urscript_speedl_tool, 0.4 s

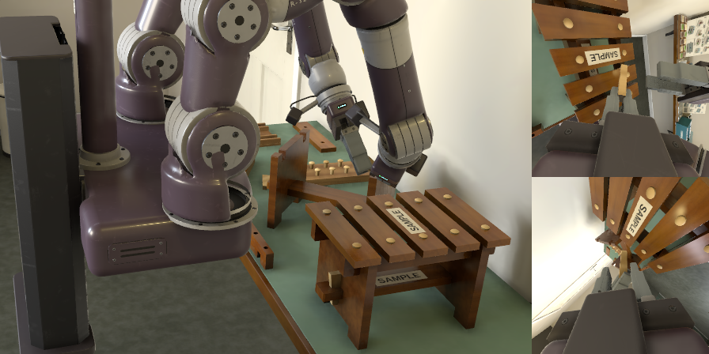R 245 517 1183, 10 60 80, -46 74 -50, 36. L 206 545 1246, 39 72 -58, -10 -59 -80, 11. Base. Camera 842, 2 42 91, 100 -5 0

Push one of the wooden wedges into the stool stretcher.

speedl(in_tool([-0.003, 0.015, 0.082, 0.02, 0.00, 0.46]), a=5) # right
rq_move(157) # right
speedl(in_tool([0.000, 0.000, 0.000, 0.00, 0.00, 0.00]), a=5) # left
rq_move(252) # left
set_base([0.000, 0.000, 0.000])
